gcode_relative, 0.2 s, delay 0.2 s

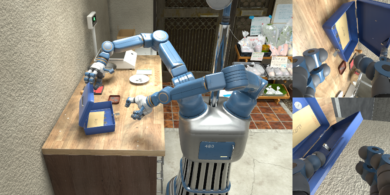R 19 -662 239, 74 -28 -62, 57 -23 79, 50, tips 0 -37 116, 15 36 117, -15 36 117. L 130 -448 148, -29 -78 -55, -8 -56 83, 39, tips 0 31 116, 15 -30 117, -15 -30 117. Camera 1210 -330 853, -86 -4 -51, -3 100 -1

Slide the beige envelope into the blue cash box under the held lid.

T1 G91 G1 X0.0 Y0.0 Z0.0 A0.0 B0.0 C0.0 S49.4
T1 M100 (thumb) 0.0 0.4 1.1
T2 G91 G1 X9.8 Y13.7 Z5.2 A-0.2 B-0.1 C-0.7 S51.5
T2 M100 (thumb) 0.0 1.4 0.1
T2 M100 (index) 0.0 -1.5 0.0
T2 M100 (middle) 0.0 -1.2 0.0
